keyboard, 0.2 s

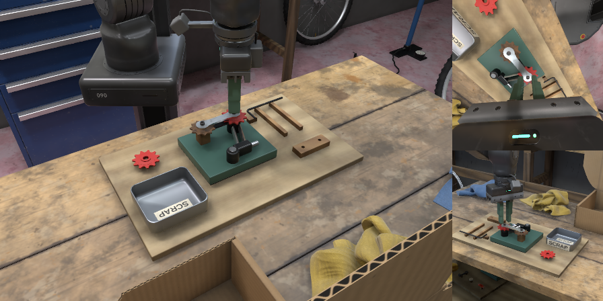R 12 397 598, 0 100 0, -2 0 100, 16. Camera 491, 0 65 76, 100 0 0

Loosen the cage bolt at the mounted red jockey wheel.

> f10 s1
